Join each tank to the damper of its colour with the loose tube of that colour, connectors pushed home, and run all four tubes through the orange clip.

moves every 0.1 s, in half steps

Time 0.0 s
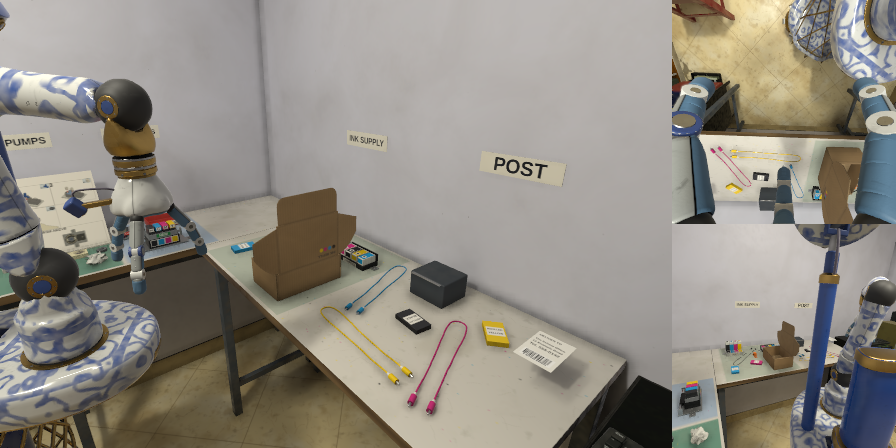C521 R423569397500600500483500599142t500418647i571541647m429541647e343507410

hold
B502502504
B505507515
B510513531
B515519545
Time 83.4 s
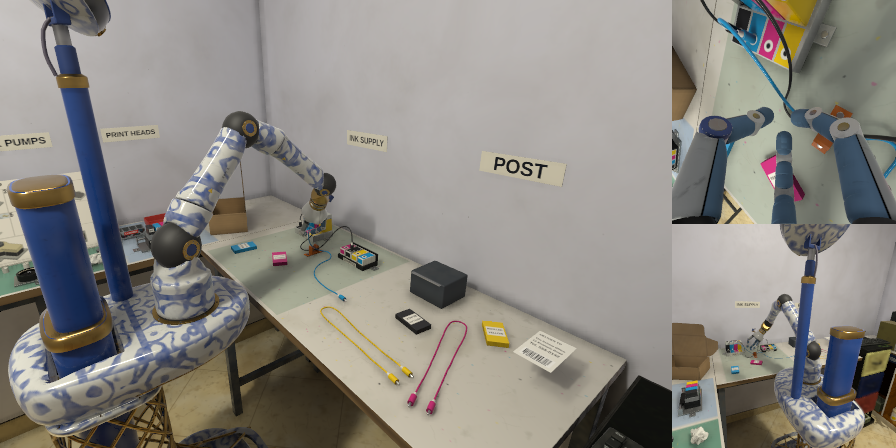C521 R476629579473582551538557427021t500479647i514509646m485509646e438529509

hold
hold
hold
Ri494496501m507496501
hold
Ri495497500m506496500
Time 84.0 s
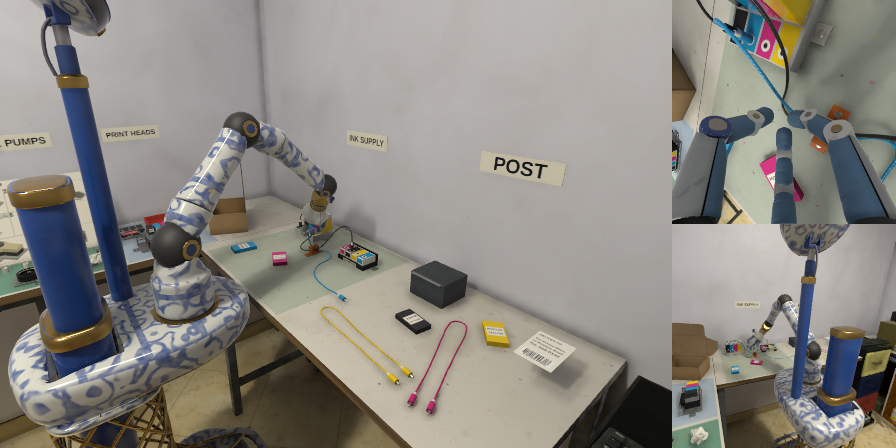C521 R476629579473582551538558427014t500479647i510506647m490506647e438529509

Rm503498499
hold
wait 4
R501510506489498494500
R499518512480498490500
R496524515477498487500
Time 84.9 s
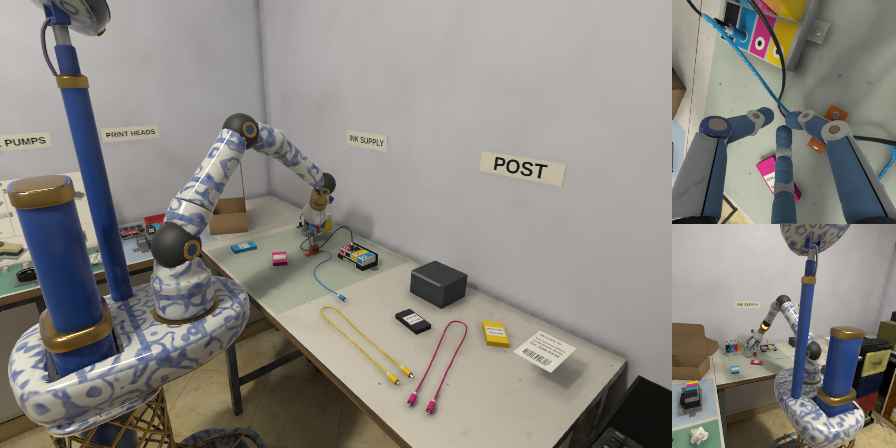C521 R476631580476586545540551424011t500479647i509505647m492505647e436531512

R498524509480496487500
R498526503488498493500
R497526500
R497528498498500499500
R497526498
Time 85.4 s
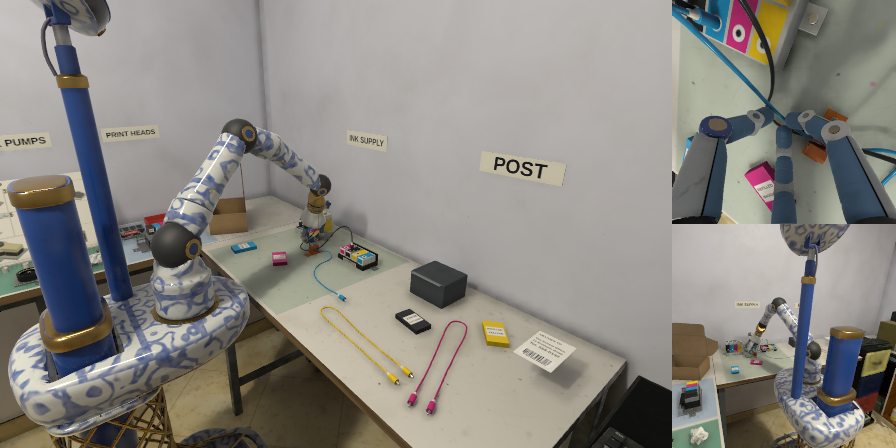C521 R475639580480591535544540420011t500479647i509505647m492505647e434535517

R497522498
R497516498
R498510499
hold
hold
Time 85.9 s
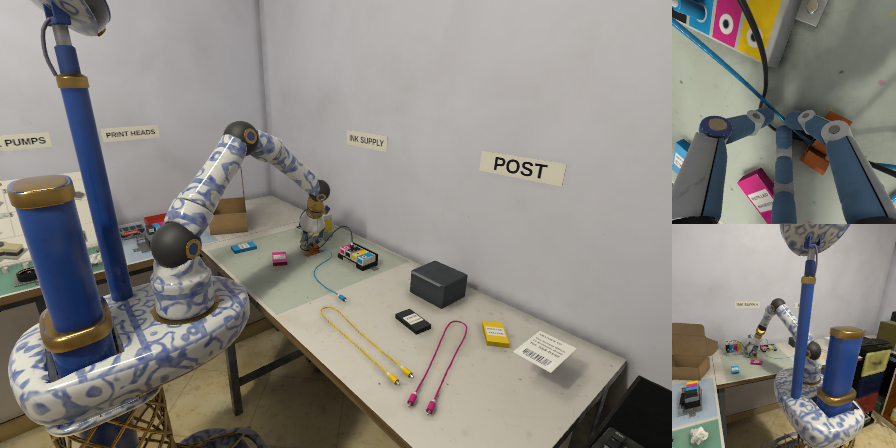C521 R475642580480592535544540420011t500479647i509505647m492505647e435536518

hold
R505500504500504500500
R511500506498508499500
R512502507498508499500
R511500509498508499500
R509500507498510499500
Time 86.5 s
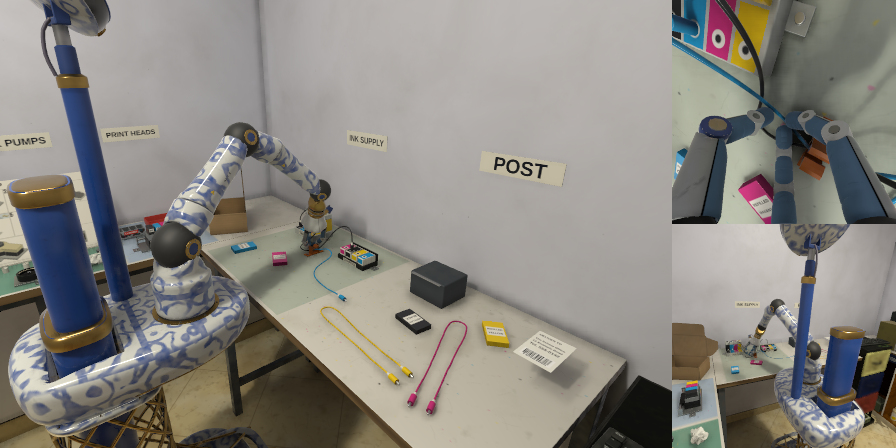C521 R477643582483592535540539417011t500479647i509505647m492505647e435537519

R508500506498508499500
R506500502498504499500
hold
hold
hold
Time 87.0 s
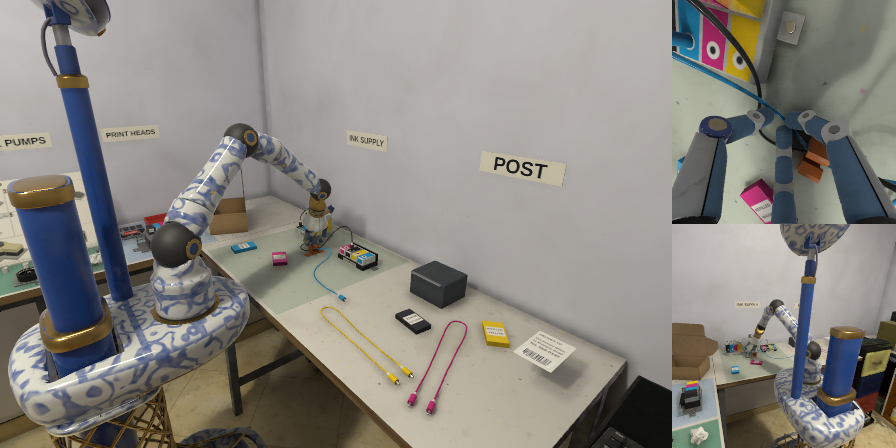C521 R478643582485593535537538415011t500479647i509505647m491505647e434538520

R502490504
R502480507
R501470506
R499464502
R498468499
